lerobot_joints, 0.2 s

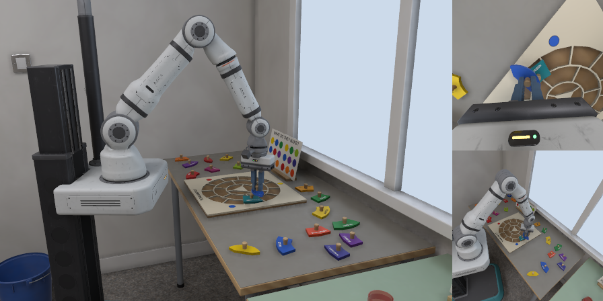R joints -13 36 118 0 26 -54, 508 103 74, -1 0 -100, -92 39 1, 13. Torso joints 483. Base. Camera 482 -1238 575, -6 96 -26, 100 6 -2
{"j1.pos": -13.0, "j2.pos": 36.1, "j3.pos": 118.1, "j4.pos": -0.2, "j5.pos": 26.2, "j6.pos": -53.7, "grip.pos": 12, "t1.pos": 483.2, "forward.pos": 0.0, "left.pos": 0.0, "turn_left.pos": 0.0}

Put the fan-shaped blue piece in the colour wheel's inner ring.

{"j1.pos": -16.9, "j2.pos": 35.4, "j3.pos": 120.1, "j4.pos": -0.6, "j5.pos": 24.9, "j6.pos": -72.5, "grip.pos": 0, "t1.pos": 483.2, "forward.pos": 0.0, "left.pos": 0.0, "turn_left.pos": 0.0}
